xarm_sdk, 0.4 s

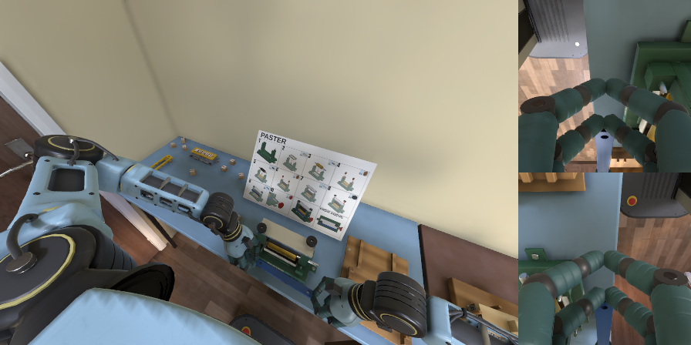R 278 -63 73, -1 34 -94, -100 -1 1, 0, tips 19 -7 130, 19 6 131, -19 7 130, -19 -6 130. L 279 156 71, 0 -35 -94, 100 0 0, 0, tips 19 7 130, 19 -6 130, -19 -7 130, -19 6 130. Base. Camera 123 40 637, 62 33 -71, 48 -88 0
right.set_servo_cartesian([277.5, -62.7, 73.0, 179.4, 19.9, -89.7])
right.set_gripper_position(0)
right.move_thumb(18.7, -7.1, 130.5)
right.move_index(18.6, 6.1, 130.5)
right.move_middle(-18.6, 6.6, 130.2)
right.move_ring(-18.6, -6.5, 129.9)
left.set_servo_cartesian([279.3, 156.3, 71.1, 180.0, 20.7, 90.0])
left.set_gripper_position(0)
left.move_thumb(18.7, 7.3, 130.1)
left.move_index(18.6, -6.1, 130.1)
left.move_middle(-18.6, -7.1, 130.2)
left.move_ring(-18.6, 5.7, 130.1)
base.move(0.0, 0.0, 0.0)

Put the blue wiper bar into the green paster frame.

right.set_servo_cartesian([313.0, -25.0, 65.3, 179.6, 20.5, -89.6])
right.move_thumb(18.7, -4.6, 129.0)
right.move_index(18.6, 2.6, 128.9)
right.move_middle(-18.6, 3.5, 128.9)
right.move_ring(-18.6, -4.3, 129.1)
left.set_servo_cartesian([315.1, 188.1, 62.6, 180.1, 20.9, 90.1])
left.move_thumb(18.7, 5.8, 129.5)
left.move_index(18.6, -2.9, 128.7)
left.move_middle(-18.6, -4.1, 129.2)
left.move_ring(-18.6, 2.5, 128.9)
